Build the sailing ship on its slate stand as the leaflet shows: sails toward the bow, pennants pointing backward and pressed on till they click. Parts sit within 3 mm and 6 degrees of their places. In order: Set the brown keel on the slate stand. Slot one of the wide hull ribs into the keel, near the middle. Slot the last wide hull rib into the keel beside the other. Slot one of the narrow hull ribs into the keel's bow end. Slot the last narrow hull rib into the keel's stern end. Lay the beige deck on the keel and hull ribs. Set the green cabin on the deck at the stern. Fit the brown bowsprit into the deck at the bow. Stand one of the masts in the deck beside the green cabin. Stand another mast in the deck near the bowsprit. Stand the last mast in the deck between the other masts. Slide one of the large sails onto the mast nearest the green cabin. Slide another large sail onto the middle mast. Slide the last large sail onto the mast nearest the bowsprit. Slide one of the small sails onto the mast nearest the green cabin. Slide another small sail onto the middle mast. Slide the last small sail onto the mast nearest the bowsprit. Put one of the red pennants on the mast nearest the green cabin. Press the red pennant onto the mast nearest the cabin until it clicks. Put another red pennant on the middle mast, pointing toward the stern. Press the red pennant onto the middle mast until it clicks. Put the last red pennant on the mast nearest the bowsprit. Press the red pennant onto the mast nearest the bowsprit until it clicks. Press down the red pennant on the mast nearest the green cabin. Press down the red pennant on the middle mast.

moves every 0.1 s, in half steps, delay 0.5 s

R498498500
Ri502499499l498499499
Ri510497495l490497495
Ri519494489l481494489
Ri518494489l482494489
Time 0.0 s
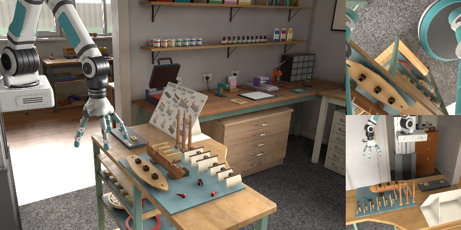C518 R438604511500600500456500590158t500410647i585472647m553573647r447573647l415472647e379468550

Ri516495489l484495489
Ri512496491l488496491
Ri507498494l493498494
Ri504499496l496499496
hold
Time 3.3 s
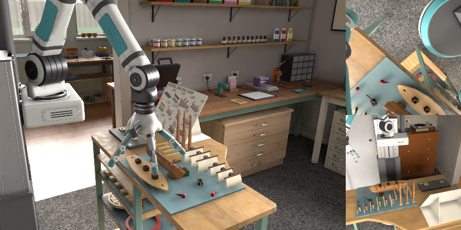C518 R481605475500600500464500593158t500411647i613464629m552572647r448572647l387464629e422467510

R511540616502548500500t500505500m494491500r506491500
R513542616502548500500t500506500m493491500r507491500
R511544614502546498500t500506500m493491500r507491500
R511546614502544498500t500507500m493491500r507491500
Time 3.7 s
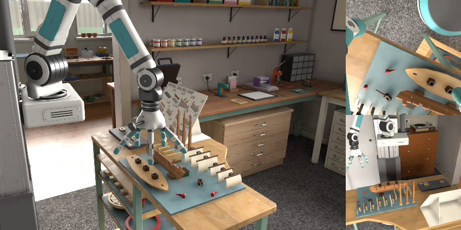C518 R484611500500600499497501600138t500423647i613464629m545562647r455562647l387464629e425467518

R511548612502544498500t500508500m493491500r506491500
R511550612502546500500t500508500m493491500r507491500
R509552611502546500500t500509500m493491500r507491500
R512552610502544498500t500508500m493490500r507490500
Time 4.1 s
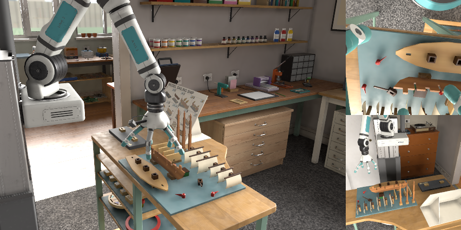C518 R487620524499600499532501595116t500430647i613464629m538552647r462552647l387464629e433470527

R512552608502544498500t500509500m493490500r507490500
R511556599502540500500t500509500m493490500r507490500
R508554585502534500500t500511500m493490500r507490500
R505534551502520498500t500511500m493490500r507490500
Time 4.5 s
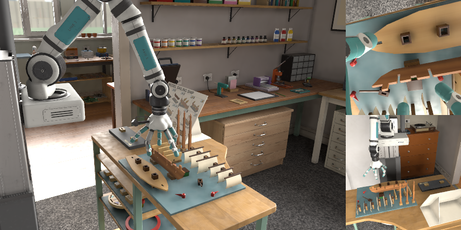C518 R489631549500600499561501579092t500440647i613464629m530542647r470542647l387464629e442476539

R502512516502508498500t500511499m493490499r507490499
Rt500511499m493490499r507490499
Rt500511500m493490500r507490500
Rt500511500m497496500r503496500
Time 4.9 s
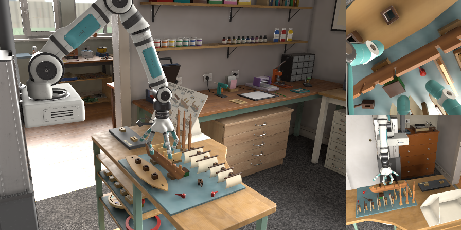C518 R491643571499600499582501557067t500451647i613464629m522530647r478530647l387464629e450486554

Rt500511500m497496500r503496500
Rt500511500
Rt500507500m499499499r501499499
Rt500506497i499500501m495493497r505493497l501500501
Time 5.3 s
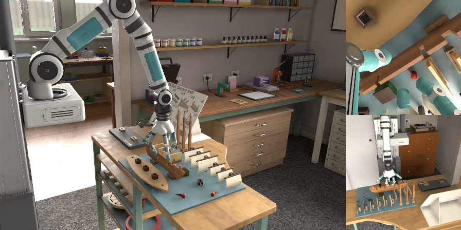C518 R492646575500600500586500552039t500465646i613464629m514519647r486519647l387464629e452491559

Rt500501500i500500501m499499500r501499500l500500501
Rt500503501
Rt500506498i498501502m498497498r502497498l502501502
Rt500500501i499500500m501501500r499501500l501500500
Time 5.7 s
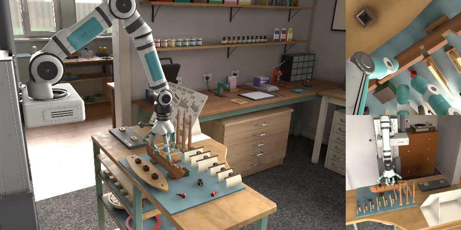C518 R492646575500600500586500552022t500478647i613464629m510514647r489514647l387464629e452491558

Rt500501500r500501500
Rt500498502i502499498r498503502l498499498
Ri501500499m501502501r499502501l499500499
hold
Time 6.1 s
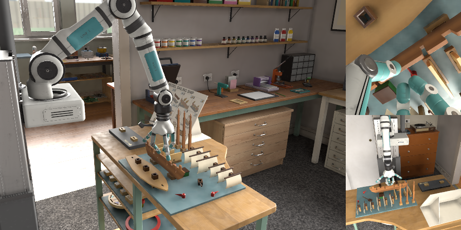C518 R492646575500600500586500552016t500482647i613463629m509512646r491512646l387463629e452491558

hold
hold
hold
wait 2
Ri500500501
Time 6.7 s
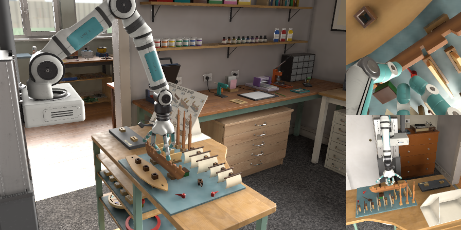C518 R492646575500600500586500552017t500483647i612464629m509513646r490513646l388464629e452491558

hold
Ri500499500
Rl500500501
hold
Ri503500498l499500500
hold
Ri503500497
Ri501500499
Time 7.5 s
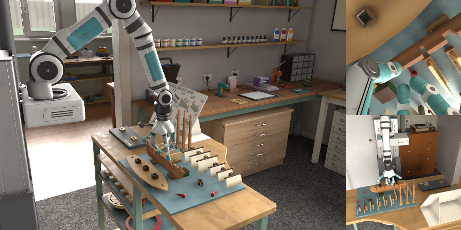C518 R492646575500600500586500552017t500483647i612463630m509513646r490513646l388464629e452491558

hold
hold
hold
hold
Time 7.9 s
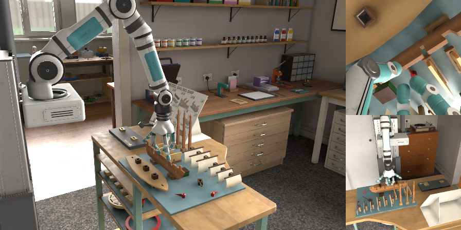C518 R492646575500600500586500552017t500483647i613464629m509513646r490513646l387464629e452491558

R498496496
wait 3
R502522498
R504542496
R502542496
R500526498500500500500
R498512498
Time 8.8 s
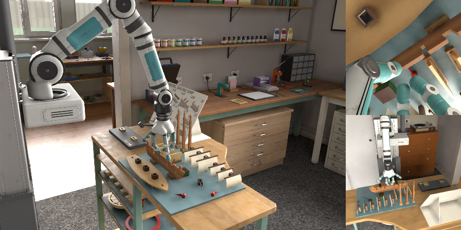C518 R492645575500600500586500552017t500483647i613464629m509513646r490513646l387464630e452490558

R498502498
hold
hold
Rt500503499m499499500r501499500
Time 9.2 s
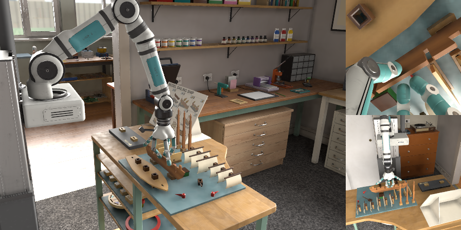C518 R493652575500600500586500552017t500483647i613464629m509513646r490513646l387464630e455496559

Rt500506499m498496500r503496500
hold
Rt500504500m497496500r503496500
Rt500504500m497496500r503496500
Rt500504500m497496500r503496500
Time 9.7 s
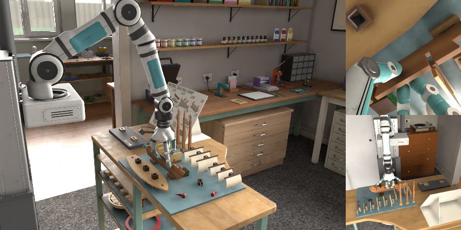C518 R492654575500600500586500552017t500483647i613464629m509513646r490513646l387464630e456497560

Rt500499500m496495500r504495501
Rt500505497i499500501m496496497r504495497
Rt500515490i495501504m491489490r509488490l502500502
Rt500524483i494502505m486483483r514482482l505501505
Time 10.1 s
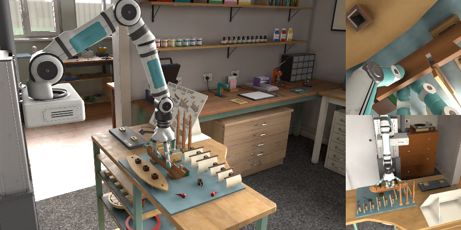C518 R492654575500600500586500552008t500489646i613464629m507510647r493510647l387464630e456497560

R498496498t500525481i494502505m485481482r515481481l508502507
R498482498t500524483i494502505m486482484r514481483l508502506
R498464500i494502505l507502505
R498438502i494502505
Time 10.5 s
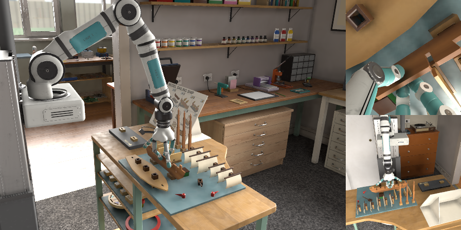C518 R492654575500600500586500552004t500489647i613464629m507507648r494507648l388464630e456497560

R491420511i494502504l506502504
R473432548i494502504l506502504
R451460588i494502504l506502504
R439480611i494502504l505502503
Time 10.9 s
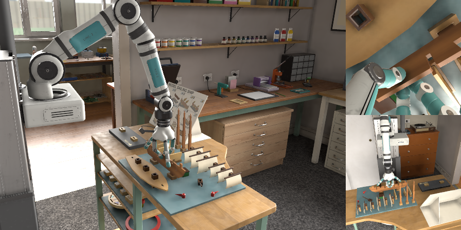C518 R493652575500600500586500552002t500491645i605466635m506507646r494507647l396466637e456496559

R437488615
R437490613
R437488611i499500500l502501501
R439488611
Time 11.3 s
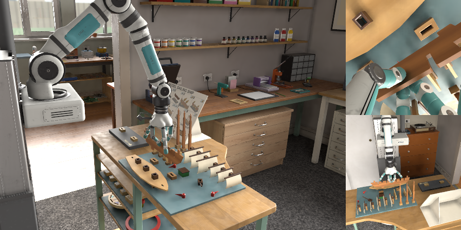C518 R489638582500600500586500552002t500491645i598468640m506507646r494507647l403468641e447486559

R439490613
R439490613i498501501m486482484l502501501
R437490613
R437490613502498500500
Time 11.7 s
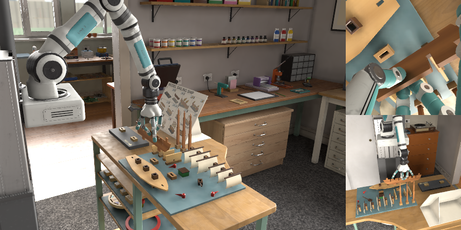C518 R475636606500600499586500552002t500491645i593470644m506507646r494507647l406470643e438484572

R439492611
R439498609
R444508601
R462536567
